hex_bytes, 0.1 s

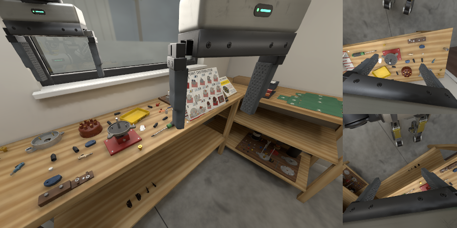R 67 82 146, 0 100 0, -95 0 -31, 110. L -235 57 282, 0 100 0, -95 0 -31, 110. Base. Head -18 31. Camera 413, 0 51 86, 100 0 0

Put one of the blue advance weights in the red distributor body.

800800800800800800000800800800800800800000969800803800800
